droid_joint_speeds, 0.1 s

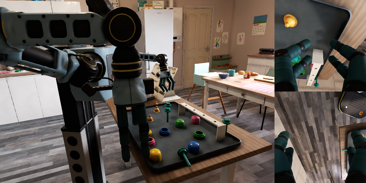R joints 46 124 -38 123 -64 88 80, 292 -449 293, 0 0 -100, -34 94 -1, 112, tips 19 -66 131, 19 66 131, -19 66 131, -19 -66 131. L joints 97 105 -103 124 -89 71 61, 367 392 151, 20 -18 -96, 73 68 2, 35, tips 18 25 132, 19 -26 131, -19 -26 131, -19 25 131. Torso joints 733. Base. Camera 374 -766 492, -19 94 -29, 98 18 -5

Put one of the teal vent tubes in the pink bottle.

[0.00, 0.00, 0.00, 0.00, 0.00, 0.00, 0.00, 0.00, 0.000, 0.000, 0.000, 0.000, 0.000, 0.000, 0.000, 0.000, 0.000, 0.000, 0.000, 0.000, -0.11, -0.86, 0.03, -0.24, -0.08, -0.36, 0.72, 0.69, 0.000, 0.000, 0.000, 0.000, 0.000, 0.000, 0.000, 0.000, 0.000, 0.000, 0.000, 0.000, 0.000, 0.000, 0.000, 0.00]
